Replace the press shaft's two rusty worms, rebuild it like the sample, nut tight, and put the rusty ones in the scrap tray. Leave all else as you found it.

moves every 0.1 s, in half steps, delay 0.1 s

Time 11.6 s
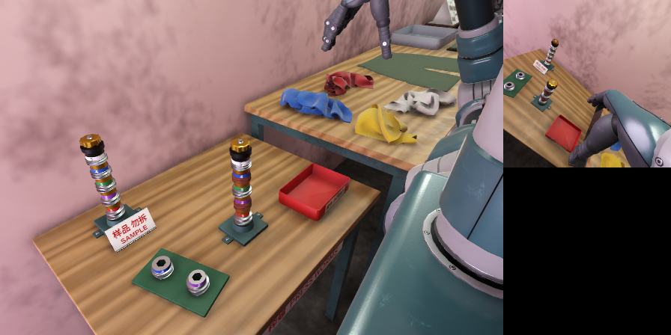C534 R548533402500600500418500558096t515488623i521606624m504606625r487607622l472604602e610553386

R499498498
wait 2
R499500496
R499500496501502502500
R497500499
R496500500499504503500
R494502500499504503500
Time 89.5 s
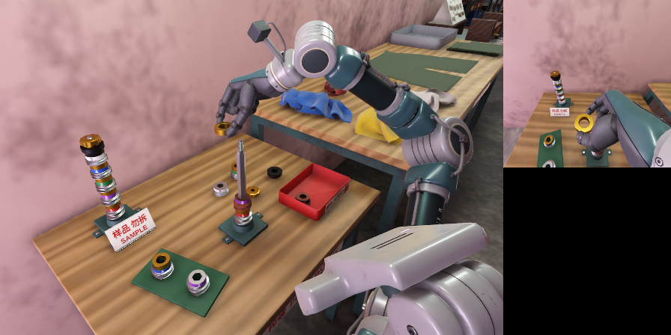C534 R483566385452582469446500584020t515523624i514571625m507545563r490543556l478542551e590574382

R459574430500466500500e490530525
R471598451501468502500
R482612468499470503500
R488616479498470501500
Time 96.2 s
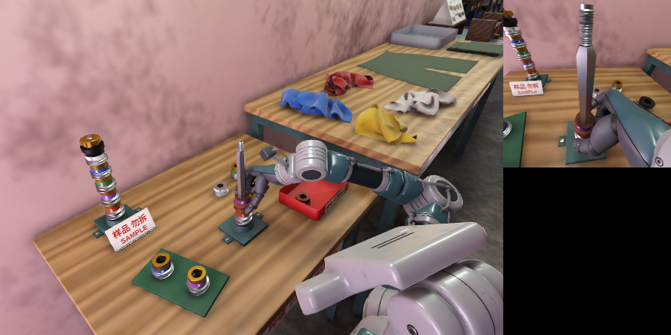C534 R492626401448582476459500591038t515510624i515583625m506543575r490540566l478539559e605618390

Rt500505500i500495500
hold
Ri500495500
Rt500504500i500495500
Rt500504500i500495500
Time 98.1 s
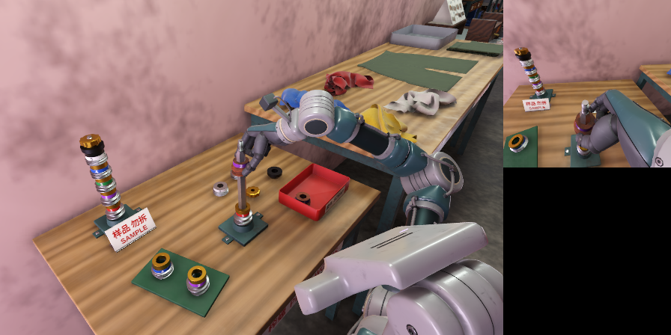C534 R492596401448582476458500591024t515519624i514574625m506544566r490540559l479539553e599601390

R502392499501502502500
R504392499
R504394499m500501499r500501499l500501499
R521418511
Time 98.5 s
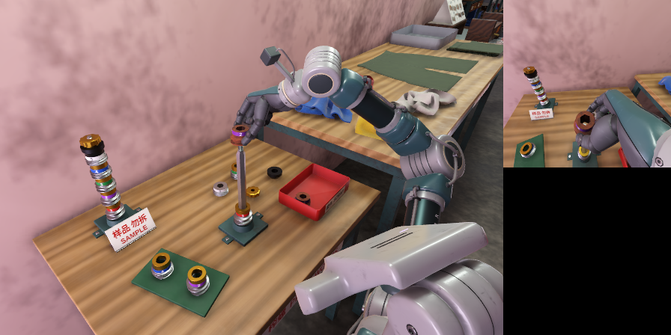C534 R492575401448582476459500591024t515519624i514573625m506544564r490541557l478540552e595588388

R549462533e508514504
R575508553t502526493m500501499r499501499l500501499e529556515
R584536560e542574514
R582550555500500500500
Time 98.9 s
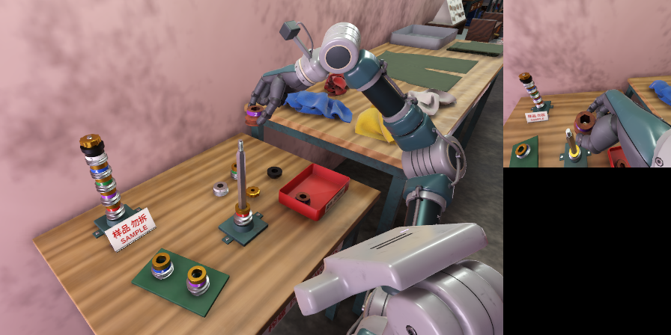C534 R502570409447582476459500591025t514519624i514573625m506545563r490542556l478542551e595587387

R578558550
R574566549
R571572546
R565578544
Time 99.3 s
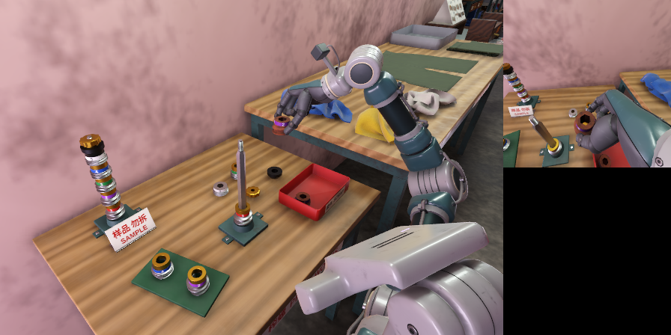C534 R518582419447582477459500591025t514519624i514573625m506545562r489542556l478542551e603604389

R562584539499498498500
R556586537
R556588535
R554590535e513592482
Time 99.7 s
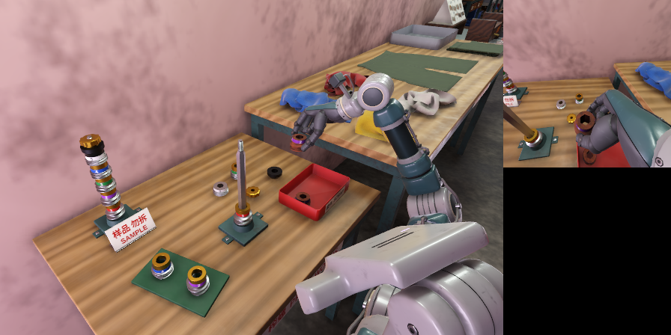C534 R531599428447582476459500591025t514519624i514573625m506545562r489542556l478542551e608623388

R554592535e511584479
R551592534
R545594530
R533588520
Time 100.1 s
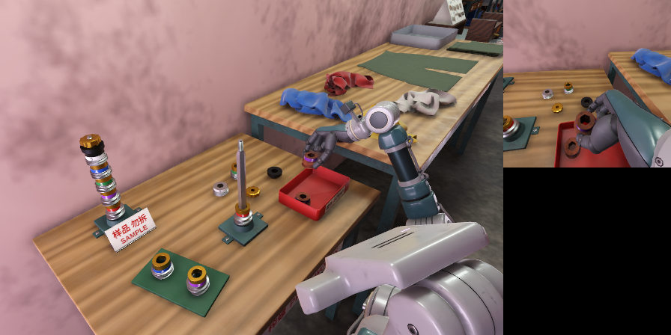C534 R541618435447582476459500591025t514519624i514573625m506545562r489542556l478542551e610641384

R518574508
R506548500
R501520497
hold
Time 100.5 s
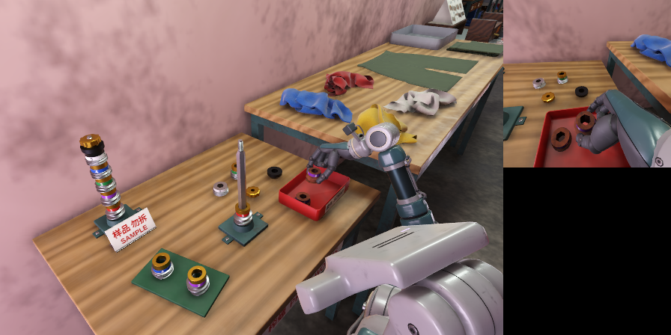C534 R545632437447582476459500591025t514519624i514573625m506545562r489542556l478542551e610653380

hold
hold
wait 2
R499518498
R497542497
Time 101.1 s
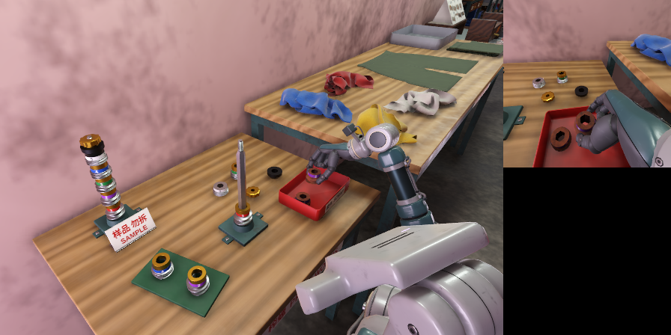C534 R545632437447582477459500591025t514519624i514573625m506545562r489542556l478542551e610653379

R499558496e505536474
R499552496500498500500
R500540496
R499528498
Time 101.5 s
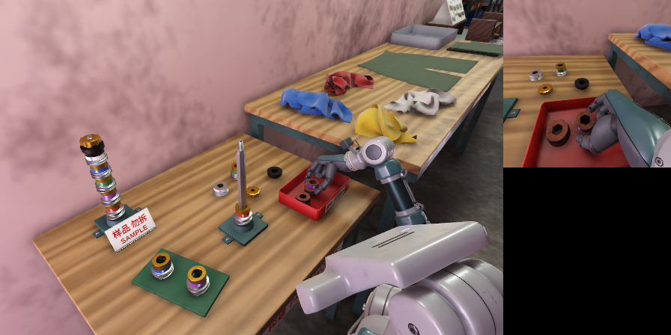C534 R544643437448582476459500591025t514519624i514573625m506545562r489542556l478542551e610659375

R501512497
hold
hold
hold
R499506498t500514498i502487498
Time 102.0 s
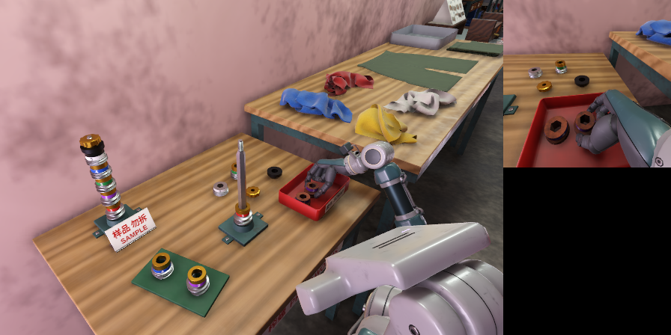C534 R544645437447582477458499591025t515519624i514573625m506545562r489542556l478542551e610661374

Rt499500500i500499500
Rt500499500i500501500
Rt500499500i500502500
Rt500499500i500502500
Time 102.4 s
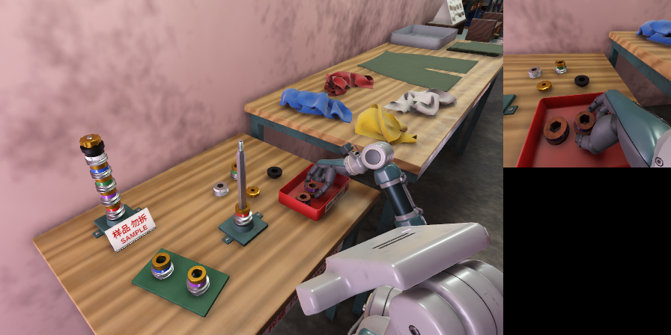C534 R544645437447582476459500591028t515517625i514575625m506545562r489542556l478542551e610662374

R499492498t500498500i500502500
R499466498t500492500i500508500m500499504r500500503l501498503
R499434496t500493500m500498507r500499504l500499503
R494406489t500495500i501505500m500499508r500498507l501498506
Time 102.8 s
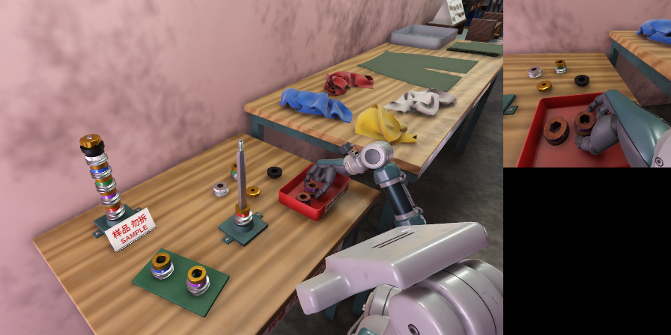C534 R544644437448582476458500591032t515515625i514578625m506545563r489542556l478542551e610660375

R486398475500496500500t500499500m500499507l500499503
R466426444500488500500m500500505r500500504
R449464415500480500500r500500502l500500502e500486506
R436492398500476500500m500500502r500500502e501504497
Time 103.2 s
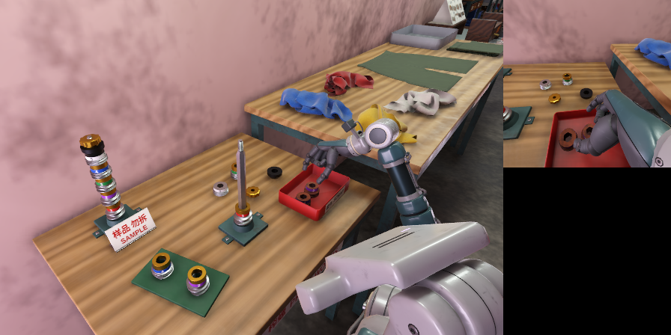C534 R541626432449582474455500590038t515510625i515583625m506543572r490540563l478540556e609650381

R436496396501474502500r500500502e501504497
R435498394501474502500l501500502
R435498394498476501500
R435498394498476501500
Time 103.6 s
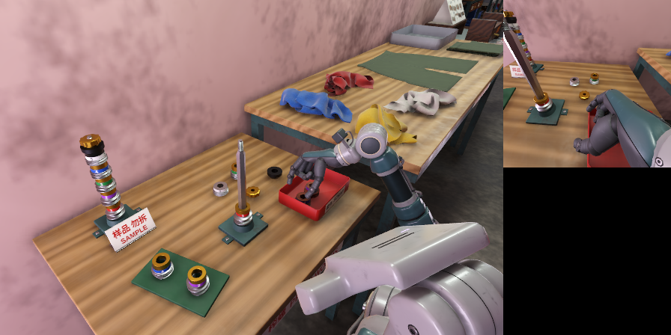C534 R529625412454582467441500581038t515510625i515583625m506543574r490541565l478540558e610650381

R435500394498476501500
R436500396501474502500l500499501
R434498397501474502500
R427500401501476502500
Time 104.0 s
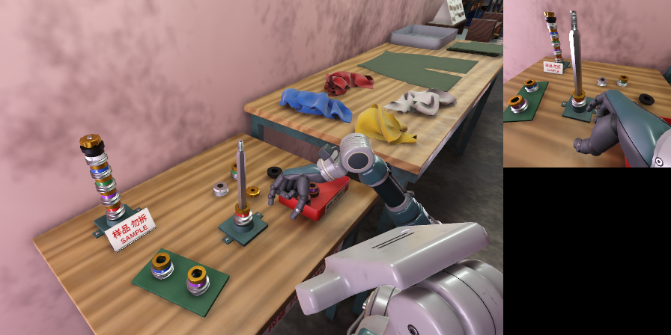C534 R516625391460582459429500570038t515510625i515583625m506543574r490541566l479539559e609646383

R418504407498476501500
R409508417499476503500
R402512428499476503500
R396514439501476502500e458338518
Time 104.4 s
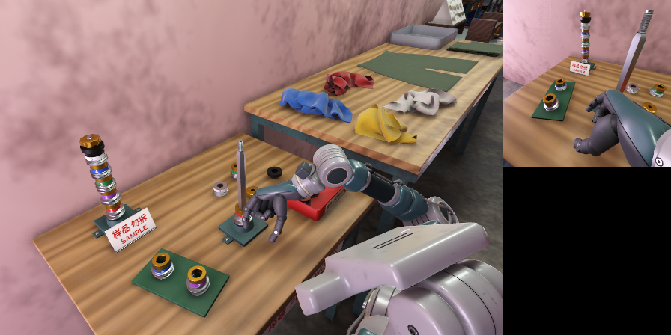C534 R500626373468582453418500557038t515510625i515583625m506543574r490541566l478539560e607629388

R392516446501476502500
R394516452501478502500
R408514460501482502500
R433508469501486502500
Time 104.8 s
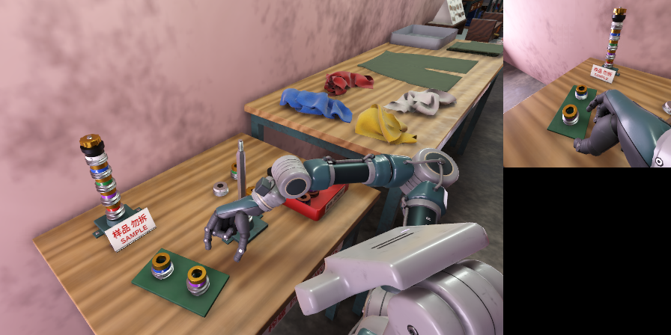C534 R479630361477582448409501542038t515510625i515583625m506543574r490541566l478539560e594596391

R459504481
R479500491500496504500
R490500495
hold
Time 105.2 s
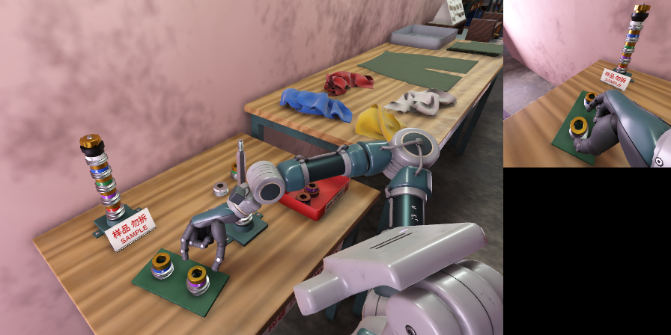C534 R470631357480582446407500536038t515510625i515583625m506543574r490541566l478539560e583587392

hold
hold
R495520487502500499500
R492540479
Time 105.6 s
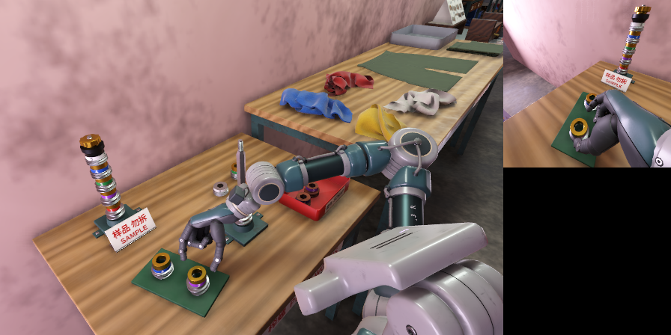C534 R469631357479582446406500535038t515510625i515583625m506543574r490541566l478539560e583587392

R492554479
R498552488
R500538494
R500524496
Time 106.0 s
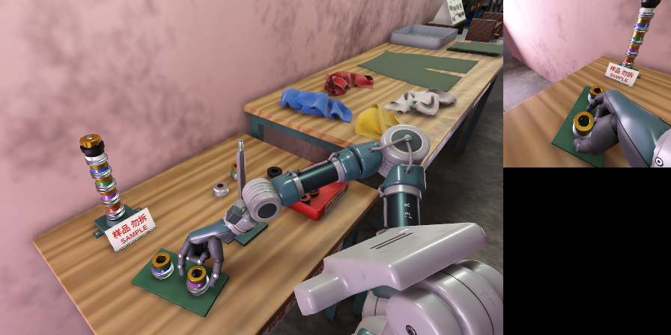C534 R468641354480582446406500535038t515510625i515583625m506543574r490541566l478539560e579585393

R501512497
R501506497
R499502498
hold
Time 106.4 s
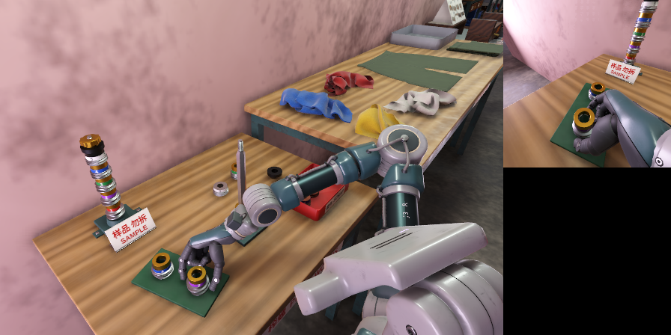C534 R468644354480582446406500535038t515510625i515583625m506543574r490541566l478539560e578586393

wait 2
Rt500502500i500497500
Rt500504500i500495500
Rt500504500i500495500
Rt500504500i500495500
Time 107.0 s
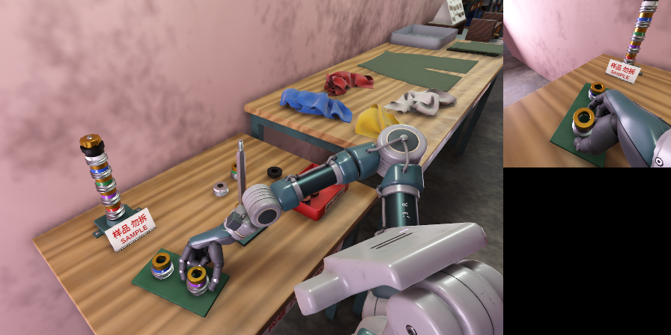C534 R468644354480582446406500535034t515512625i515580625m506543574r490541566l478539560e578586393

Rt500504500i500495500
Ri500495500
Rt500504500i500495500
Rt500504500i500498500
Rt501508499i501492499m500500499l501501499
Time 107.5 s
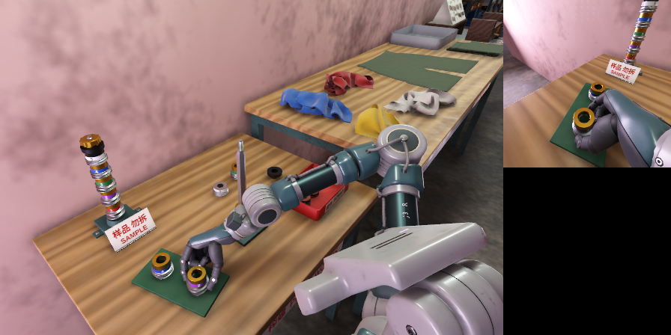C534 R468644354480582446406500535027t515516625i515574626m506543574r490541566l478539560e578585393

Rt501518496i502482496m500500497r500500497l501500497
R501494497t502526494i503474493
R501472497m500500497l501500497
R499442498t503527493i504473492m500500497r500500497l501501497
R499408498m500500497
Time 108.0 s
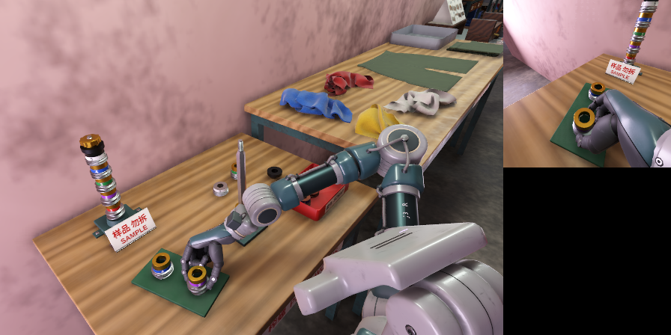C534 R468643354480582446406500535024t514518624i515573625m506543571r490541563l479539557e578585393

R503390501500504500500m500500497r500500497l500500498
R509384514500514500500m500500497r500501497l500500498
R515386524500524500500
R521390533500532500500m500500497r500501497l500501498
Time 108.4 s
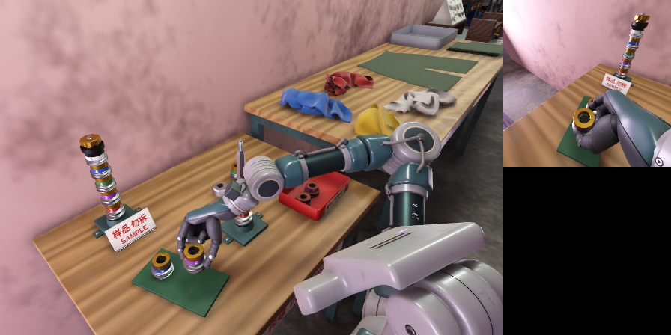C534 R468623355478582447408500539024t514519624i516573625m506543567r490541560l479540554e583582390

R522392537498536501500e538482475
R525394538500538500500e533480473
R525396540500540500500t504526493m500501498r500501498l500501499
R525396540500540500500
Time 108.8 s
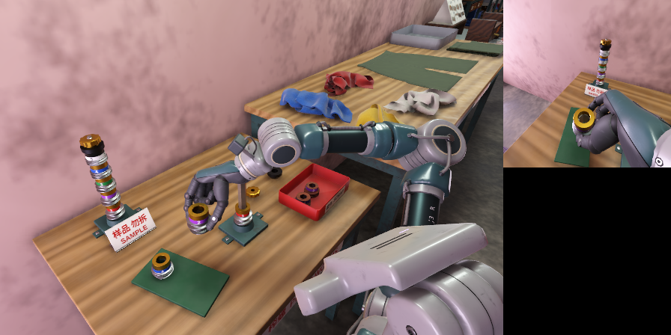C534 R473602363466582453419500559024t514519624i516573625m506543564r490542557l478540552e590578384

R527400543500538500500
R532406552502538499500
R535416559502538499500t505526494m500501500r500501500
R541428570501538502500
